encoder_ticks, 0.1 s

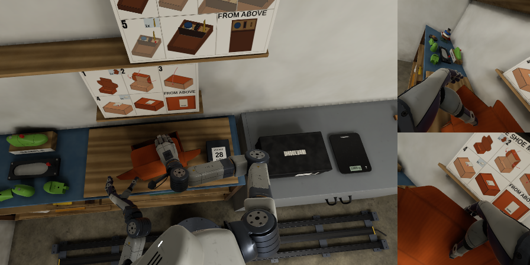R joints 44 28 -75 125 -9 -89 73, 493 -26 225, 41 4 -91, 91 8 41, 96, tips 15 -12 123, 22 101 126, 4 106 125, -13 106 122, -28 103 103. L joints -22 19 -29 133 -57 -60 144, 434 172 219, 89 -36 -29, -35 -93 7, 96, tips 15 12 123, 21 -105 124, 4 -106 125, -12 -107 122, -28 -103 103. Torso joints 874. Base. Camera 140 -68 1236, 35 -13 -93, -34 -94 0
2543,2369,1193,3474,1945,1030,2884,96,15,-12,123,22,101,126,4,106,125,-13,106,122,-28,103,103,1792,2261,1714,3565,1399,1369,3692,96,15,12,123,21,-105,124,4,-106,125,-12,-107,122,-28,-103,103,874,0,0,2048

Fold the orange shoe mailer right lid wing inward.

2559,2345,1257,3439,2143,987,2834,96,15,-12,123,21,95,128,4,106,125,-13,106,122,-28,104,102,1787,2210,1697,3544,1338,1338,3715,96,15,12,123,21,-105,124,4,-106,125,-12,-107,122,-28,-104,102,875,0,0,2048
